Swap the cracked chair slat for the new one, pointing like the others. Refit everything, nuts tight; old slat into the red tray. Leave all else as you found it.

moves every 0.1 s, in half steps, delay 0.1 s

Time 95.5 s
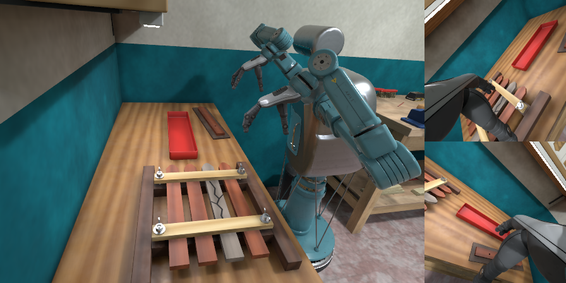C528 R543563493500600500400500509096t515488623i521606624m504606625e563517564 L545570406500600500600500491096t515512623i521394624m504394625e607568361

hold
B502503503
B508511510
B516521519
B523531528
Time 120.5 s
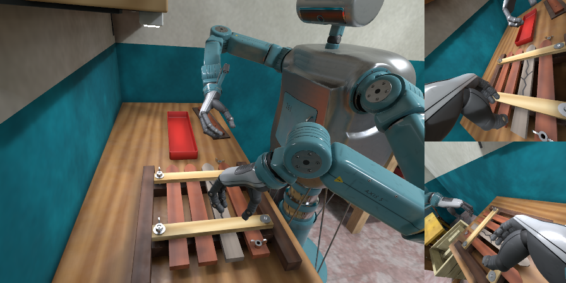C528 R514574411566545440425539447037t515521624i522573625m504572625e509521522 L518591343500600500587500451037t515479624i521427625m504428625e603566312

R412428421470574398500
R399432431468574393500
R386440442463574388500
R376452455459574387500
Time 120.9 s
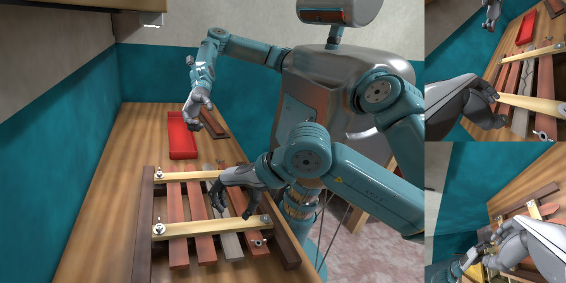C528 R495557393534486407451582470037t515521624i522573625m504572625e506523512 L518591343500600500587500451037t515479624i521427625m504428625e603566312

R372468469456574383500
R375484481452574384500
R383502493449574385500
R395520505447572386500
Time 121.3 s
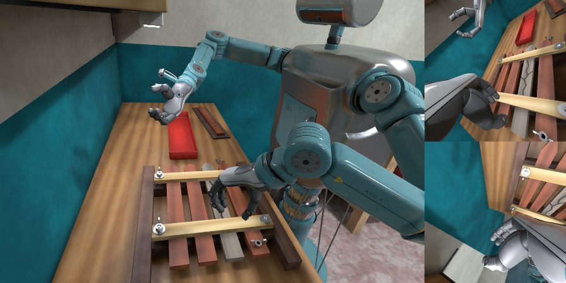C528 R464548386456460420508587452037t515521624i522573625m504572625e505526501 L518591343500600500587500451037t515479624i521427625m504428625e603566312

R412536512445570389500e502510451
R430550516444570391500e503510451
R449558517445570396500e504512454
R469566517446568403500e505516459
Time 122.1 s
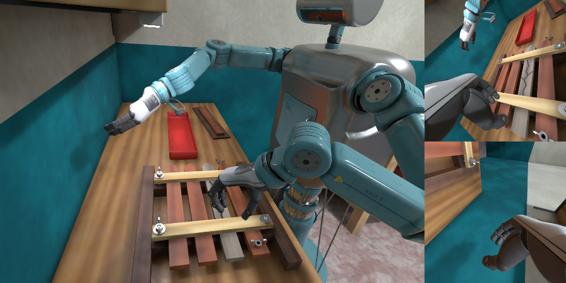C528 R439573394420559505489493401037t515521624i522573625m504572625e506531481 L518591343500600500587500451037t515479624i521427625m504428625e603565312

R529550499463556434500e507510473
R532544496469552441500e508510475
R533538495475546448500e508510475
R531530494480540455500e507508479
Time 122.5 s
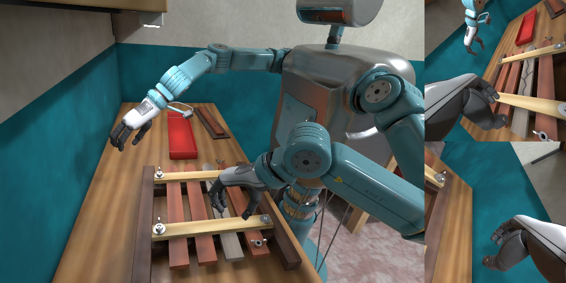C528 R448587394468594508439486422037t515521624i522573625m504572625e509535474 L518591343500600500587500451037t515479624i521427625m504428625e603565312

R528522495483534462500e504506485
R522518494488526471500e506506487
R518512494492520479500e505504489
R512508497495512487500e502502494
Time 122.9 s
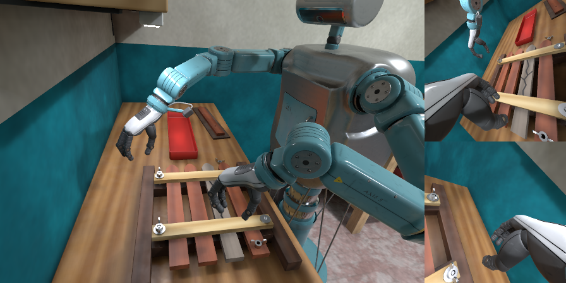C528 R454591393493600502422496438037t515521624i522573625m504572625e509535471 L518591343500600500587500451037t515479624i521427625m504428625e603566312

R505504498497506492500
hold
hold
R500498500
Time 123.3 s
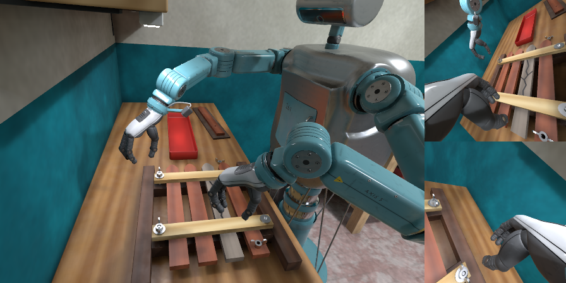C528 R456592392501600500418500443037t515521624i522573625m504572625e510536470 L518591343500600500587500451037t515479624i521427625m504428625e603566312

hold
R499502502 L491502501
R500506500 L472504503
R500512500e500514500 L447508506
R500514500e500518500 L429512509
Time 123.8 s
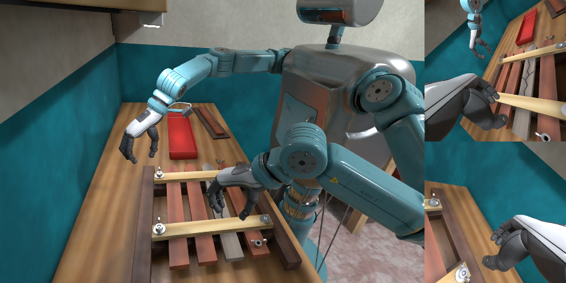C528 R456593392500600500418500443037t515521624i522573625m504572625e510536470 L515591343500600500587500451037t515479624i521427625m504428625e600567313

R499516502e500518500 L413516510
R499516502e501518503 L398518510
R500518500e502518501 L392518513
R500516500e503516499 L395518511
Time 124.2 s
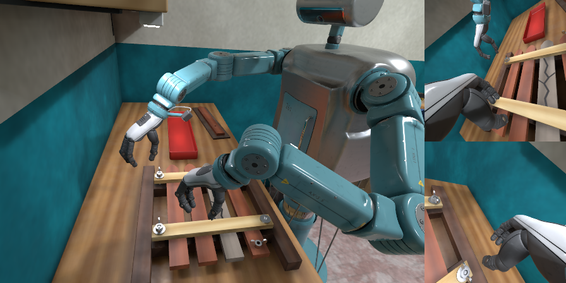C528 R456596392500600500418500443037t515521624i522573625m504572625e510540471 L497595345501600500587500451037t515479624i521427625m504428625e582572320

R500514500501498503500e502514501 L404516511
R500514500 L415516509
R500514500 L427516508
R500512500 L437512505
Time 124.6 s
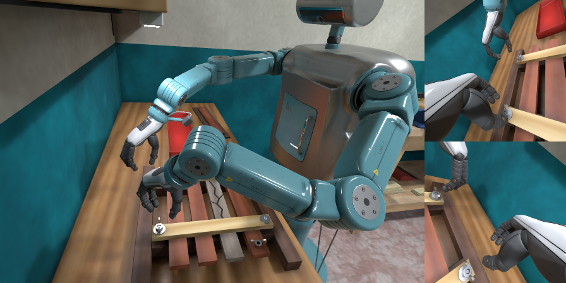C528 R456600392499600500418499442037t515521624i522573625m504572625e510544470 L474599348501600500587499451037t515479624i521427625m504428625e560569333

R502510501 L453512504
R500510500 L471516503
R500508500 L487514501499500502500
L496508498
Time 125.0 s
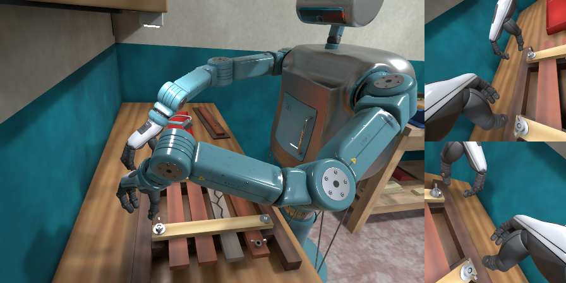C528 R456602393499600500418499442037t515521624i522573625m504572625e511545470 L466601349501600500587500451037t515479624i521427625m504428625e555567337

hold
hold
L500500500
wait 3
R500514500 L500514500
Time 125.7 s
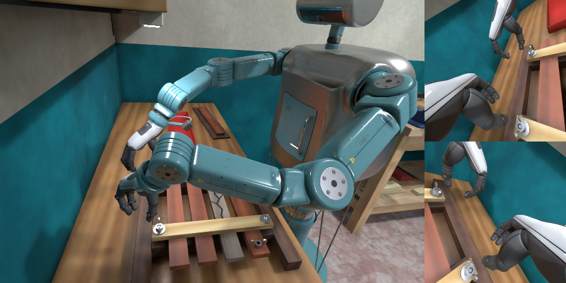C528 R456602392499600500418499442037t515521624i522573625m504572625e511545470 L465602348500600500587500451037t515479624i521427625m504428625e555567337

R501528498 L501528498
R502534494 L501532494
R503526493 L502526490
R508516486 L511516485
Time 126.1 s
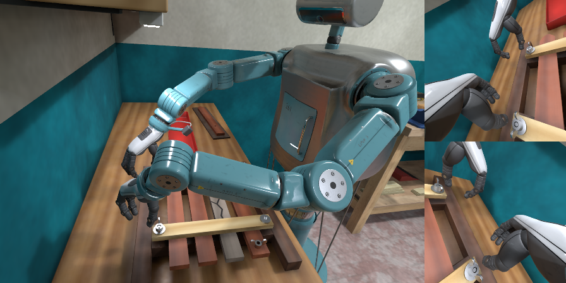C528 R456607392499600500418500442037t515521624i522573625m504572625e512547469 L465607348500600500587500451037t515479624i521427625m504428625e555569338

R520508478 L519506480
R533502484 L532502486
R543500497 L541500496
R541500516e484506543 L541502516
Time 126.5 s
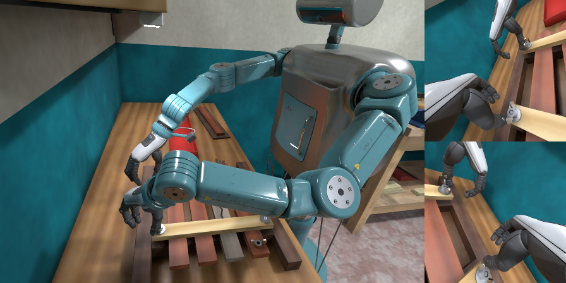C528 R460609389499600501418499442036t513522624i522573625m504572625e513549467 L469609344500600500587500451035t514478624i521427625m504428625e559571335

R531500533t503497501e481508555 L530500530
R507500544 L510498541t502502501
R485500546t500496500 L489498545t503501501
R465500531 L468500534t504500501
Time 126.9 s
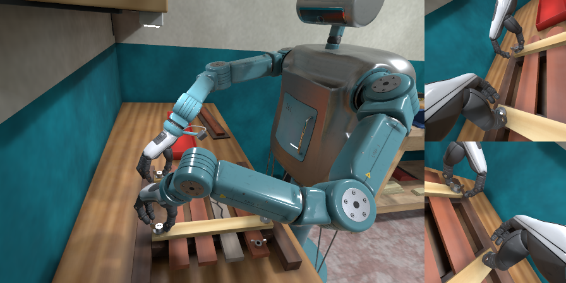C528 R465609395499600500418499442035t518522625i522573625m504572625e508550479 L475609351500600500587500451038t513481624i521427625m504428625e564575334

R456500512t497497500 L458500517t504497500
R455500487t496499500 L457498494
R466498468500500500500t495502500 L464498473t501494499
R488498456t496505500 L481500459t499493499
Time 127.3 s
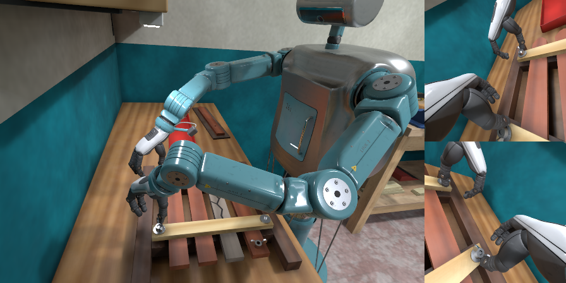C528 R458609397499600500418500443042t517516625i522573625m504572625e509550476 L468609353500600500587500451041t518483625i521427625m504428625e558572338

R511500455t498506499 L500500454t497494499
R532500466t501507499 L524500460t495497499
R545500482t504507499 L540502472t494500500
R546500504t507504500 L546502494t494504500
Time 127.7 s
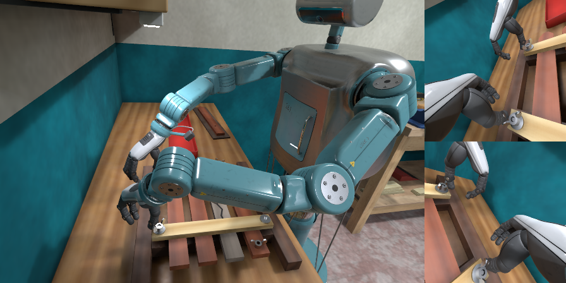C528 R459609390499600501418500443038t509520624i522573625m504572625e513550467 L467608346500600500587500451031t519473624i521427625m504428625e557570337

R540502524t508500501e480494552 L544504514t496507501
R519502541t506496502 L529502534t500508501
R497502549t504494502 L509500545t502507501
R471500538t500494501 L484500543t504505501
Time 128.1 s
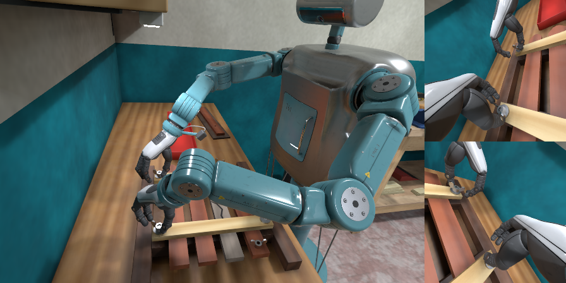C528 R466608393499600500418499442031t517526624i522573625m504572625e509549476 L475609348500600500587500451034t510477624i521427625m504428625e565574333

R456500520t498495500 L467500531t505502501
R453500497t495497500 L458500510t506498501
R460500476t494501500 L456500490t505495500
R481500459t494504499 L467500471t502492500
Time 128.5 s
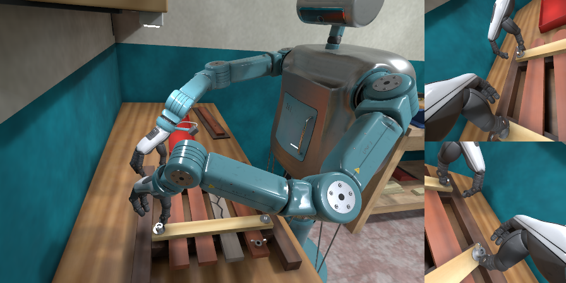C528 R459609397500600500418500443042t519516625i522573625m504572625e509549477 L470609354500600500587500451044t515487625i521427625m504428625e559573337

R503498453t497507499 L484500456t498491499
R525498461t499508499 L508500456t496492499
R541500474t503507499 L526500459t494496499
R547500496t505505500e486494529 L540502478t494500499
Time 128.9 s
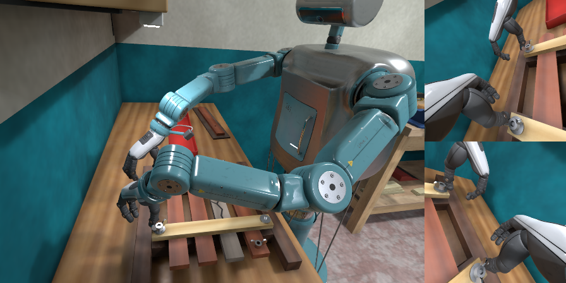C528 R459608390499600501418500443037t509521624i522573625m504572625e512549468 L467608347500600500587500451031t520474624i521427625m504428625e558570336

R544500519t507502500e480492548 L547502496t494504500
R525502537t507497501 L541502522t496507501
R504502545t505494501 L525502539t500508501
R478502541t502493502 L500502546t502507501
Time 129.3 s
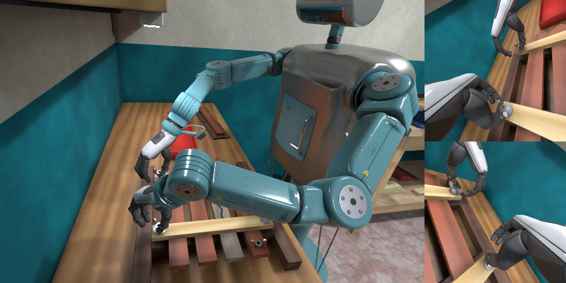C528 R466608392499600500418499442030t516528623i522573625m504572625e509548475 L474608346500600500587500451032t511474623i521427625m504428625e564573333

R460502526t499494501 L480500541t505504501
R454502506t496495501 L463498525t506501501
R455500483t494500500 L456500507t506498500
R472498464t494503500 L459500484t504495500
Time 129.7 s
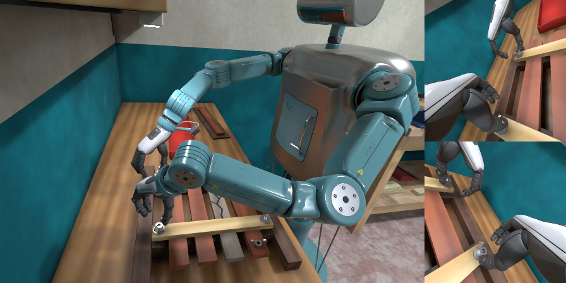C528 R459608397500600500418500443043t519515625i522573625m504572625e510549475 L470608354500600500587500451043t514486625i521427625m504428625e558573338

R494498454t495507499 L469500465t502493500
R518498458t498508499 L493498456t499492500
R536498467t502508499 L513500454t496494499
R547498487t506506500 L533502464t494497499
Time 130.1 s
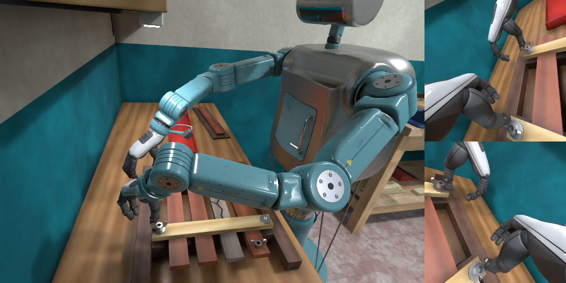C528 R457608391499600501418500443039t509518624i522573625m504572625e513549468 L466608349500600500587500451036t521479625i521427625m504428625e555570339

R546500509t508502500e480492541 L545502482t493501500
R532502531t508498501 L545502506t495505500
R512502544t506494501 L538502527t498507501
R486500544t503493501 L517502542t500507501e515510496
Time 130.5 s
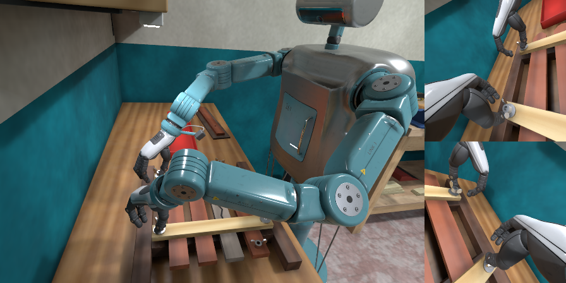C528 R465608392499600500418499442029t516528623i522573625m504572625e509548474 L473608345500600500587500451031t513474624i521427625m504428625e563573333

R466500533t500493501 L495500546t502505501
R454500511t497494501 L474500535t504502500
R453500488t494497500 L458500521t505499500
R468500469t493502500 L455498498t505496500
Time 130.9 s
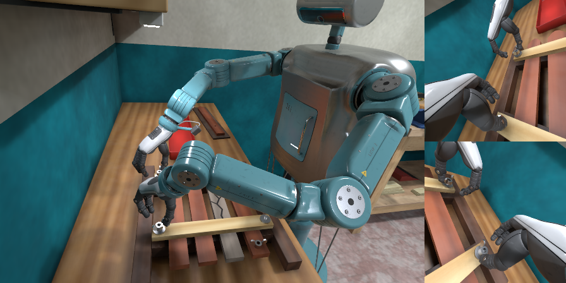C528 R460608398500600500418500443041t521517625i522573625m504572625e508548479 L473608353500600500587500451041t511484625i521427625m504428625e562574335

R484498456t495506499 L459498478t504494500
R511498455t497508499 L477500462t501493499
R531498463t501509499 L497500455t498493499
R545498480t505508500 L518500458
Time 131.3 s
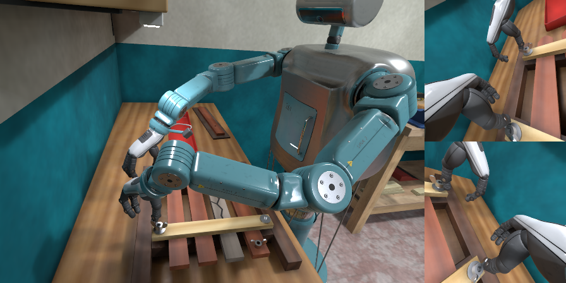C528 R457608391500600501418500443041t509517624i522573625m504572625e512549468 L466608350500600500587500451038t520481625i521427625m504428625e555570338

R548500501t508504501e485492535 L536502467t494499500
R537502525t508500501 L546504489
R514500543t503498500 L545504511t495506501
R493498541t500497500 L529500530t499504501
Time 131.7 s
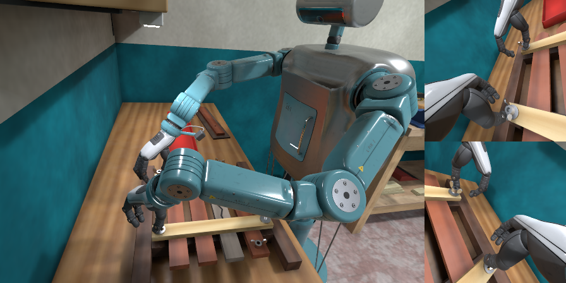C528 R465608391499600500418499442033t515525624i522573625m504572625e510548474 L472608344500600500587500451032t515475624i521427625m504428625e561572334

R478498530t499497500 L512500533
R476500516 L499502528t501502500
R477500508 L492502523
R486500503 L492500514t501500500
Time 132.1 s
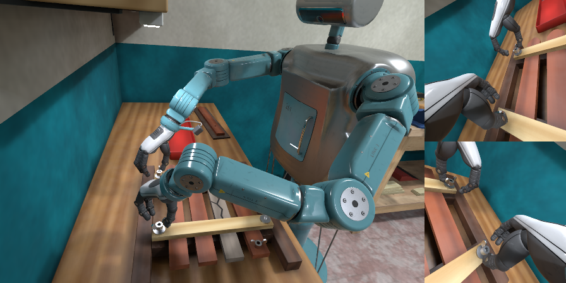C528 R462608398499600500418500443036t516522624i522573625m504572625e508548480 L475608351500600500587500451036t514479625i521427625m504428625e564575333

L499500502
R511500500 L509500489
R523500501 L514500478
R526502500 L510502467
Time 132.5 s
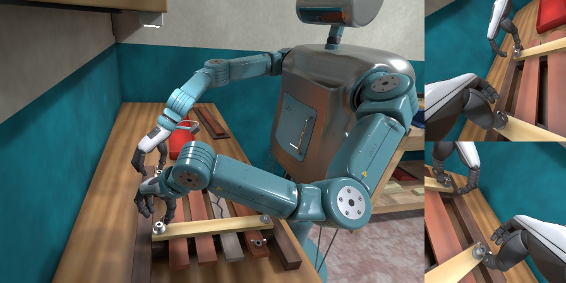C528 R461608398499600500418500443036t516522624i522573625m504572625e508548480 L475608352500600500587500451036t515479624i521427625m504428625e564575333

R521504496 L501504461
R512504497 L497502472
R505502498
hold
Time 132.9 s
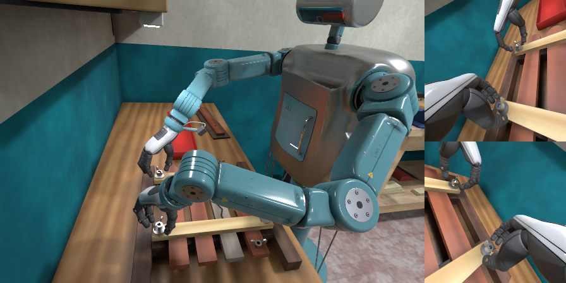C528 R466608398499600500418500443036t516522624i522573625m504572625e508548481 L476609345500600500587500451036t515479625i521427625m504428625e565574331

hold
hold
hold
Rt499505500i500494500m500495500 Lt500494500i500505500m500505500
Rt499511500i500489500m500489500 Lt500488500i500511500m500511500
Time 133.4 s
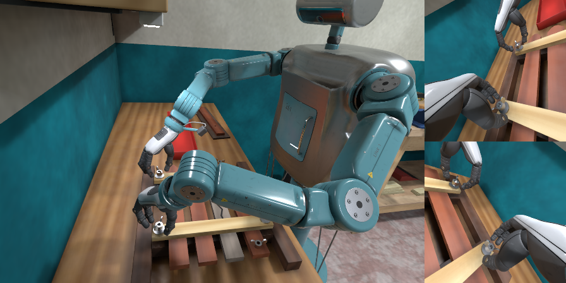C528 R466608398499600500418500443036t516522624i522572625m504572625e508548481 L476608345500600500587500451036t515479625i521427625m504428625e565574331

Rt500511500i500488500m500488500 Lt500488500i500512500m500512500
Rt500511500m500489500 Lt500489500i500511500m500511500
Rt500503500i500494500m500495500 Lt500496499i500502500m500501500
Rt500499500i499498500m500500499 Lt501493497i500504498m500501499
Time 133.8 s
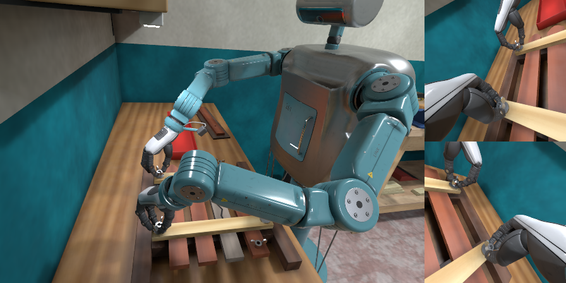C528 R466608398499600500418500443013t515533624i522561626m504559625e508548481 L476608345500600500587500451012t515467625i521439626m504441625e565574331

Rt501502499i499496499m500501500 Lt501490496i500506497m500501498
Rt501507498i499494498m500499499 Lt501491497m500502499
Rt501508497
Rt500506498i500496498
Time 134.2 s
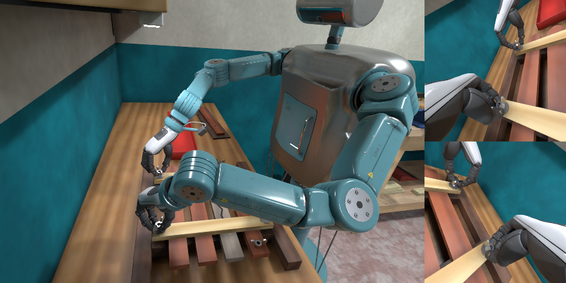C528 R466608398499600500418500443012t515533624i521560626m504559625e508548481 L476609345500600500587500451009t514465623i522439625m504441624e565574331

R500500500500492500500t500506498i500494498m500498500 L500500500500492500500
R498500499500480500500 L500500500500480500500t502492498
R497498501500472500500t501506499i500493498e497494512 L500498500500470500500
R499496502500468500500 L500494500500468500500
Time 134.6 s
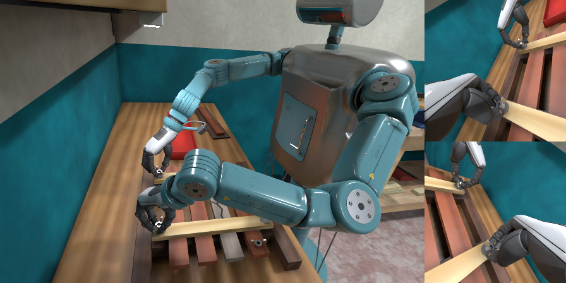C528 R466608398499600500424500435010t514534624i521560626m504557625e507548482 L476609345500600500592500460009t514465623i522439625m504441624e566574331

R500492500500466500500 L500492500499468502500
R498488499500468500500t502507498i499493498m500499500 L500488500500468500500
R502484501500476500500t502508498i499492498 L503484499500476500500
R506482507 L508484497500492500500t503493498i499507498m500501500
